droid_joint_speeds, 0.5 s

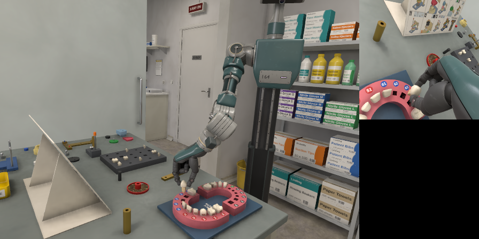R joints 33 2 -12 67 -29 -99 88, 607 -225 104, 1 1 -100, 11 -99 0, 7, tips 15 32 124, 15 63 126, 6 45 63, -10 43 56, -22 42 51. Torso joints 906. Base. Camera 1257 -6 459, -92 -34 -21, -36 93 4

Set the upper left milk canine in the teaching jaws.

[0.00, -0.02, 0.01, -0.17, 0.00, 0.14, 0.07, 1.00, 0.000, 0.000, 0.000, 0.000, 0.000, 0.000, 0.000, 0.000, 0.000, 0.000, 0.000, 0.000, 0.000, 0.000, 0.000, 0.000, 0.000, 0.000, 0.000]
